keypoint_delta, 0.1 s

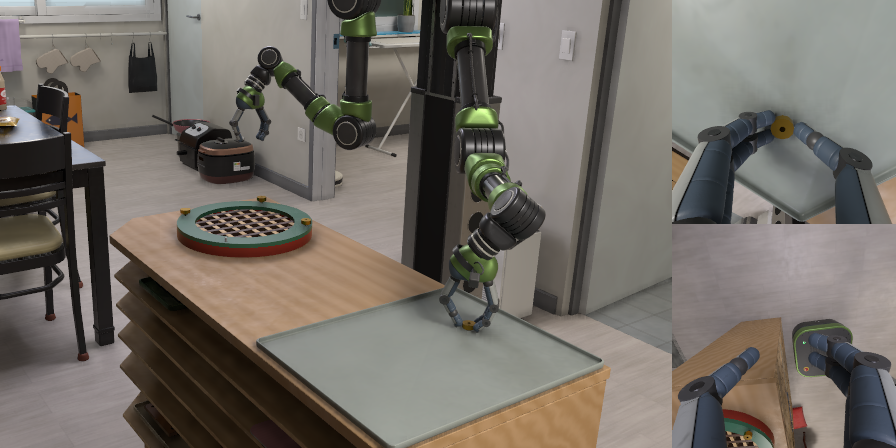R -247 546 2438, 0 100 0, 83 1 56, 54, tips 0 -36 146, 12 35 146, -12 35 147. L 275 664 1412, 0 100 0, -97 0 23, 20, tips 0 19 145, 12 -18 146, -12 -18 146. Base. Camera 1527, 1 32 95, 100 -3 0

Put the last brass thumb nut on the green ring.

R500500500496500497504500502t500500500i500499500m500500500 L495471504515499497484499504t500492498i500506498m500506498 B500500500
